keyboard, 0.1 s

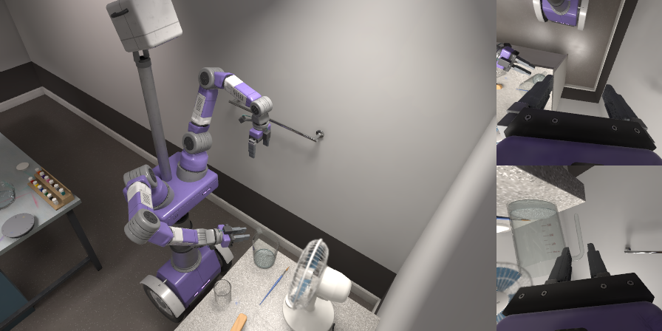R 8 1266 913, 89 31 34, -37 4 93, 32. L 67 978 1167, 0 100 0, 62 0 79, 94. Camera 1378, 1 68 73, 100 -2 0

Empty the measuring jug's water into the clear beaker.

R> d6 f2 w3
